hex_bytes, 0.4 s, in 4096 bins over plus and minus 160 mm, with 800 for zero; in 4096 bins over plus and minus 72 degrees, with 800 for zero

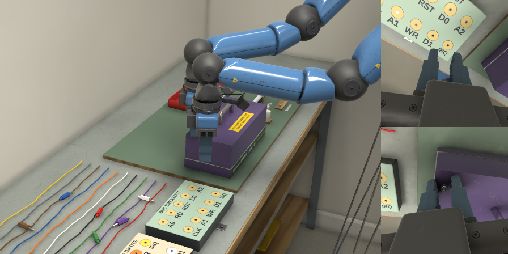R 32 743 1459, 0 100 0, 10 0 99, 21. L 53 716 1277, 0 100 0, 0 0 100, 20. Base. Camera 873, 1 45 89, 100 -2 0

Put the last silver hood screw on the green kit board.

803800807800800800FFF800800800800800800CA7800800800
